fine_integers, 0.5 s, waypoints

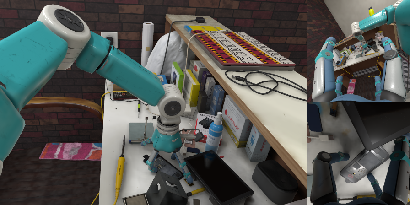R 385 -584 9, 0 -3 -100, -57 82 -2, 61, tips 0 -36 116, 96 0 109, 0 38 117, -96 0 108. L 339 62 346, 8 -99 -7, -95 -10 31, 126, tips 0 73 123, 73 0 123, 0 -73 123, -73 0 123. Camera -131 -443 528, 85 -16 -51, -14 -99 7
38526,-58435,926,9297,-29925,399,6070,0,-3589,11648,9583,0,10892,0,3821,11650,-9619,0,10829,33906,6215,34564,14496,-9645,10091,12610,0,7273,12311,7281,0,12308,0,-7281,12307,-7281,0,12308

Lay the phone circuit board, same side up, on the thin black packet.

38380,-58293,2034,9314,-29996,589,6162,0,-3597,11646,9605,0,10866,0,3762,11757,-9690,0,10755,33914,6093,34536,14486,-9717,10146,12610,0,7274,12311,7282,0,12307,0,-7282,12307,-7282,0,12307
